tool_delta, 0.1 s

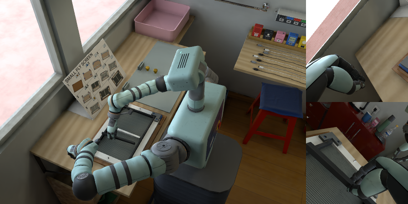R -208 1300 903, 2 100 -1, -38 0 -93, 5, tips 13 29 105, 18 46 106, 4 47 105. L -380 1259 755, -8 100 4, 90 9 -42, 0, tips 12 -35 104, 18 -42 105, 4 -41 105. Base. Camera 1384, 0 75 66, 100 0 0

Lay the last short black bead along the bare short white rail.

R500499500500500500495t503516495i499488495m499496498 L501500500500500500500t501497499i500503499m500501500 B499543500
